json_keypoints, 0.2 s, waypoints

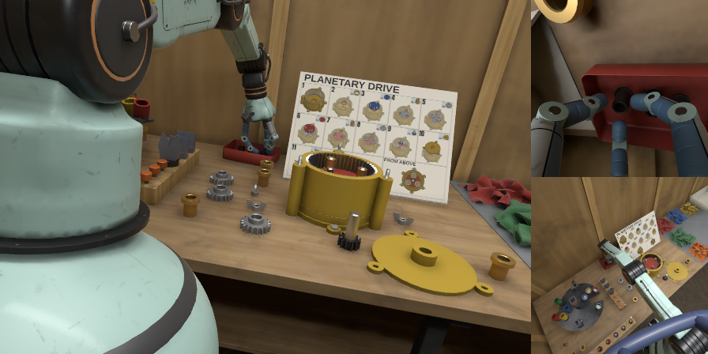R 692 -113 42, 8 -23 -97, 67 73 -12, 30, tips 0 -23 147, 19 11 147, -20 12 147. Base. Camera -334 -211 342, 93 7 -35, 12 -99 12
{"arm": {"points": [681.9, -85.0, 158.3, 675.0, -131.4, 45.1, 708.4, -95.1, 39.1], "thumb": [0.0, -23.0, 146.8], "index": [19.4, 11.5, 146.7], "middle": [-19.9, 11.6, 147.0]}, "base": [0.0, 0.0, 0.000]}

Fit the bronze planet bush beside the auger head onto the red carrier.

{"arm": {"points": [667.2, -46.4, 218.3, 660.0, -92.9, 105.1, 693.6, -56.6, 99.0], "thumb": [0.0, -23.6, 146.8], "index": [20.4, 11.5, 146.7], "middle": [-20.1, 11.6, 147.0]}, "base": [0.2, 0.1, 0.000]}
